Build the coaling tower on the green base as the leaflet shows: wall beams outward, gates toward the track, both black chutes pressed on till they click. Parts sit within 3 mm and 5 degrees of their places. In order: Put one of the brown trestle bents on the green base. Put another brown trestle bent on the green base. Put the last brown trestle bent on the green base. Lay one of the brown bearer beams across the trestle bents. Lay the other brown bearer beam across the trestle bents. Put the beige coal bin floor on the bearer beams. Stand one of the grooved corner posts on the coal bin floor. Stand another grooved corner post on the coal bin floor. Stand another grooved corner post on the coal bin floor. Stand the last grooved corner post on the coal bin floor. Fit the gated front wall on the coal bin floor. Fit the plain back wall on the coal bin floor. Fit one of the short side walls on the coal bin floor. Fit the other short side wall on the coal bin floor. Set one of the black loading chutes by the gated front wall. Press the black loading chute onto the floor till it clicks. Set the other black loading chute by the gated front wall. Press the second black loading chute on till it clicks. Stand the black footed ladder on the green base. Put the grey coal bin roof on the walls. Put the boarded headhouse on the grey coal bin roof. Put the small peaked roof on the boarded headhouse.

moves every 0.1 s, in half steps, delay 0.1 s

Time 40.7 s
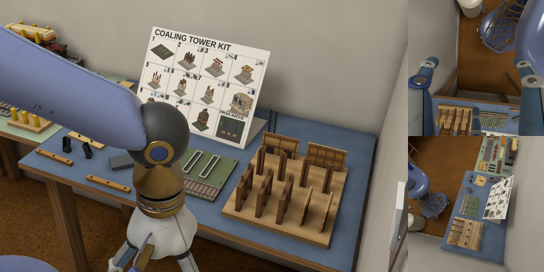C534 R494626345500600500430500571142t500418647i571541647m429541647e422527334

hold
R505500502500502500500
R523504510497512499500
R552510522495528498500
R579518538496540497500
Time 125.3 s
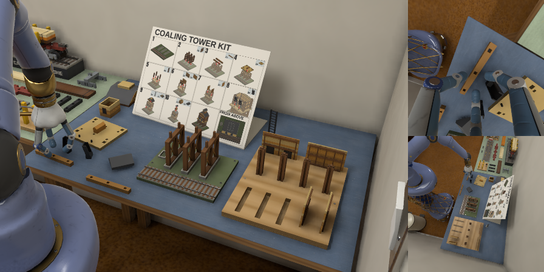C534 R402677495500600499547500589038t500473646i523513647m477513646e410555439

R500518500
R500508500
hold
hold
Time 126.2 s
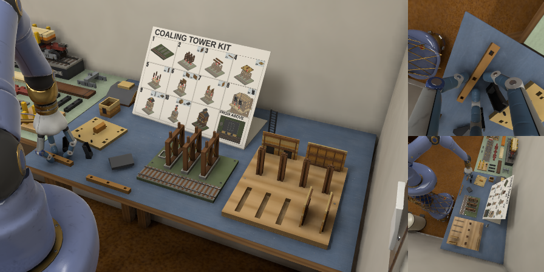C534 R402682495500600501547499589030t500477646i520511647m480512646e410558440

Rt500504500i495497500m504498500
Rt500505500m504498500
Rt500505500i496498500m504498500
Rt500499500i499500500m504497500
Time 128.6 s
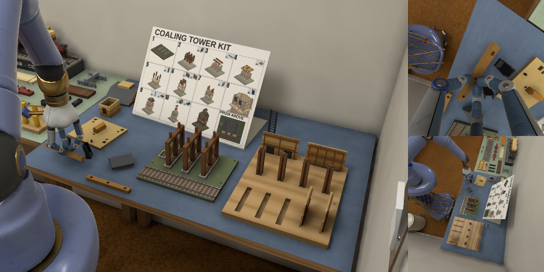C534 R415671488500600501547499589008t500483646i507507645m493507645e417546436

R609456470
R614456476498498501500
R613456484499498503500
R614458490501498502500
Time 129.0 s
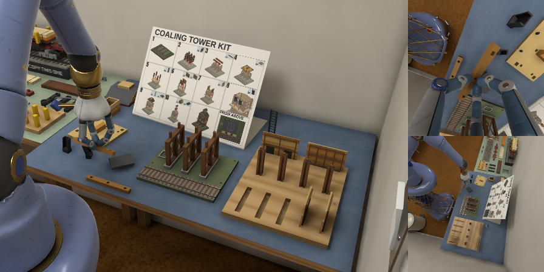C534 R439661482499600501546499589008t500483646i507507645m493507645e431536430

R615458496502496504500
R616460502502496504500
R617462509502496504500
R617464516503496505500
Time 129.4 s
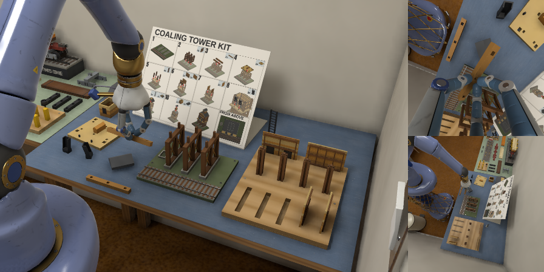C534 R465652481496600503543499590008t500483646i507507645m493507645e447532424

R614468524503496505500
R615472530505494504500
R609482536505494504500
R602492539505496504500
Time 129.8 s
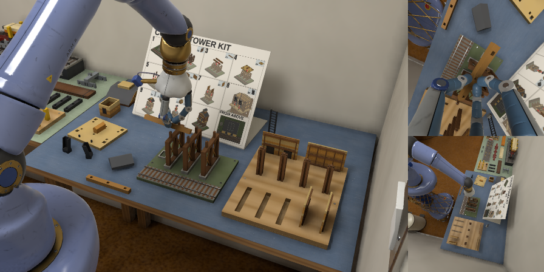C534 R490645486492600505540499592008t500483646i507507645m493507645e461536422

R579504535504498503500
R551516525504498503500
R524518517
R510516506
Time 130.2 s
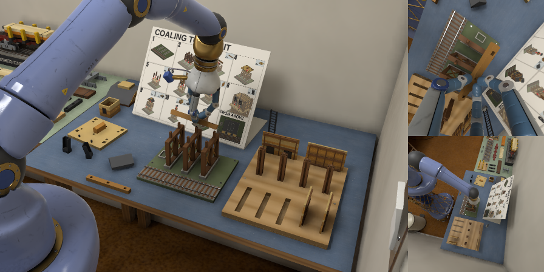C534 R505647492488599506538498593008t500483646i507507645m493507645e472549425

R501508502
hold
hold
hold
R500500500
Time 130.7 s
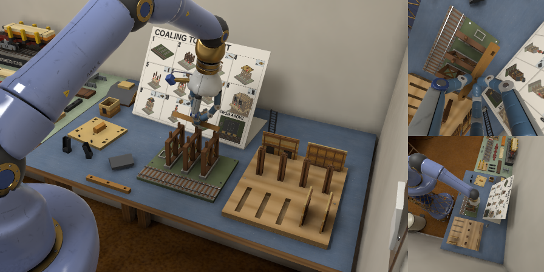C534 R506648493489599507538498593008t500483646i507507645m493507645e473551426

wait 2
R499500498508500494500
R497502495516502487500
R495500494525506478500
R494502492533506472500
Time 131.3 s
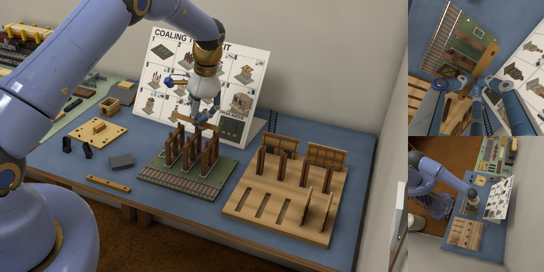C534 R505649492494599513538491592008t500483646i507507645m493507645e471546424

R495502491533506472500
R498500492526504477500
R499500494518502486500
R498498496510502493500
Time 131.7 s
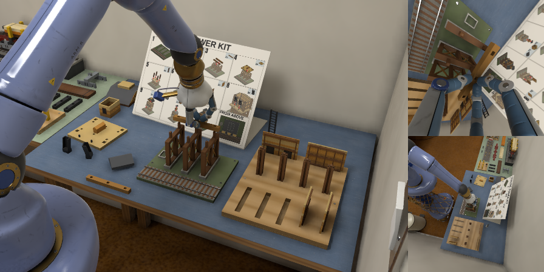C534 R505649492514593534537463585008t500483646i508507645m493507645e466535419

R499498498504502495500
hold
hold
hold
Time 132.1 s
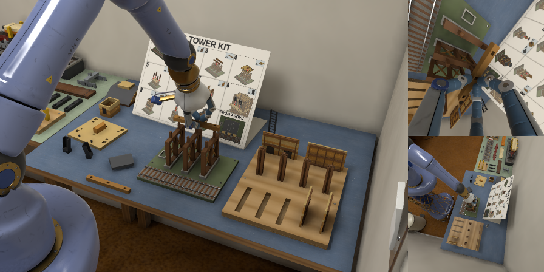C534 R505649491518591538536458583008t500483646i508507645m493507645e465534418

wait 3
R500502500
R498504501503500501500
R498506501
R499506498
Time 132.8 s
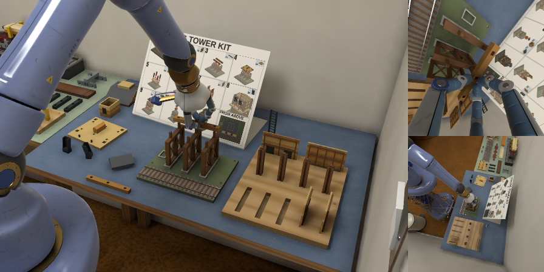C534 R505649492517591539536457583008t500483646i508507645m493507645e465534418

R499508498
R500508500
R500508500
R500508500
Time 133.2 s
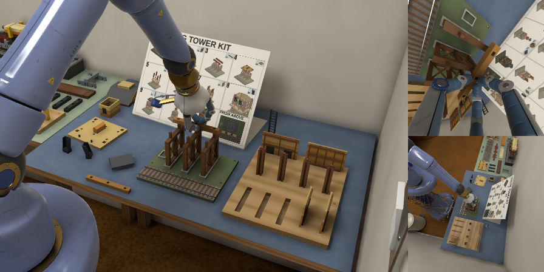C534 R505651492517590539536457583008t500483646i507507645m493507645e466535418

R500508500
R500510500
R500510500
R500508500
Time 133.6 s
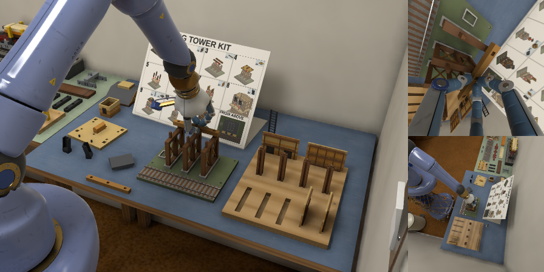C534 R505653492517590539536457583008t500483646i508507645m493507645e466536419

R499508498
R499510498
R500508500
R500500500
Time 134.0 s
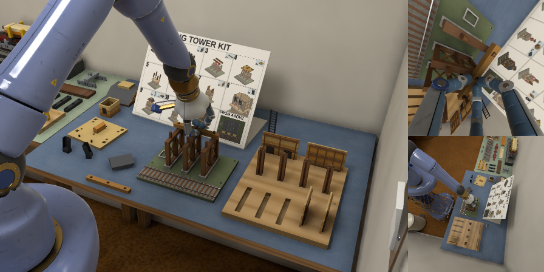C534 R505655492517590539536457583008t500484646i507507645m493507645e467537419

Rt500505498i498495498m503496497
hold
hold
hold
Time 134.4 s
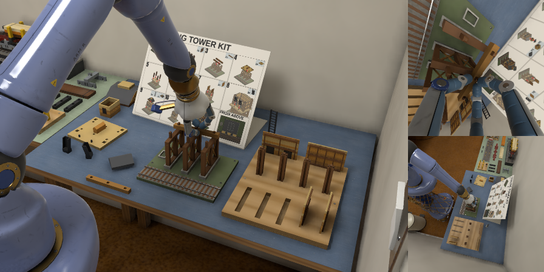C534 R505655492517590539536457583008t500484646i507507644m493507645e467537419

hold
Ri499496499m503496498
Rt500503499i500497500m501497499
Rt500498500i507500501m494501500
Rt500493501i513504502m487504502
Rt500492501i514505502m486505502
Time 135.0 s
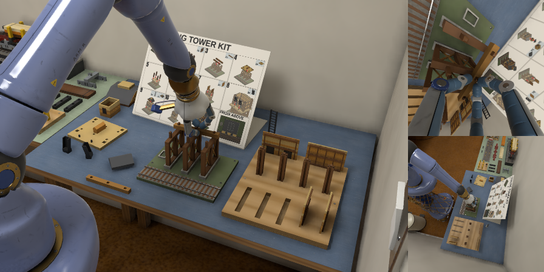C534 R505655492517590539536457583009t500483646i508508645m492507645e467537419

Rt500493500i513505501m489505501
Rt500497500i506503501m495503500
Ri502501500
hold
